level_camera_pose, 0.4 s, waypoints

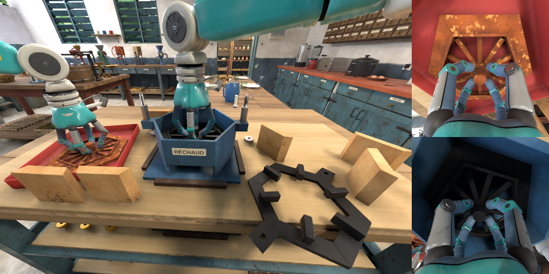R -31 179 315, 1 100 0, -5 0 -100, 33, tips 0 -25 122, 22 0 123, 0 21 123, -21 0 123. L -338 233 325, -1 100 -1, 90 1 43, 32, tips 0 24 123, 23 0 123, 0 -22 123, -22 0 123. Base. Head 6 32. Camera 271, 0 52 85, 100 0 0
R492545329501600500495500400033t500500500i500500500m500500500r500500500 L415558331499600499590501543032t500500500i500500500m500500500r500500500 B500500500 E500500

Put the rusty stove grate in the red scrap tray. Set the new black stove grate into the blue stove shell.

R492541329501600500495500400045t500495500i507500500m500508500r489500500 L415555331499600499590501543045t500506500i506500500m500493500r493500500
